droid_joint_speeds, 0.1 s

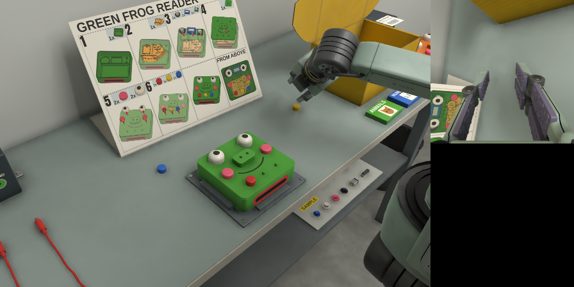R joints 92 94 -81 122 -121 74 120, 724 -286 66, 61 -34 -71, -79 -21 -57, 40. Torso joints 549. Camera 162 342 555, 64 -42 -64, -56 -83 -1

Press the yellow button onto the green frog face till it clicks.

[-0.23, 0.41, -0.13, -0.07, 0.26, 0.42, -0.44, 0.66, 0.000]
